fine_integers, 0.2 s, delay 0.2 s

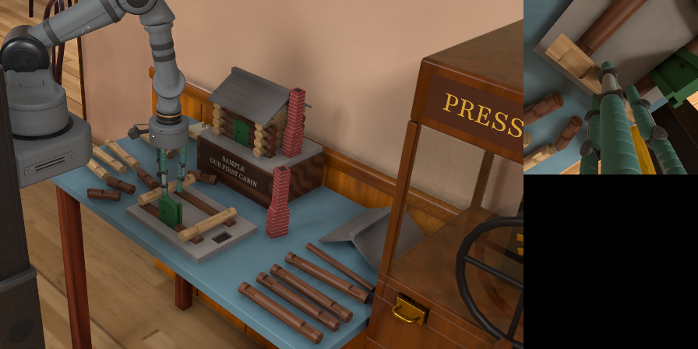R 391 -44 64, 0 0 -100, -1 -100 0, 39. Base. Camera -585 -1221 997, 65 57 -50, 69 -73 7
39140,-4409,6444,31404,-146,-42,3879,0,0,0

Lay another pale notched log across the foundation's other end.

39067,-4460,5794,31322,-135,-110,2896,5,7,-2
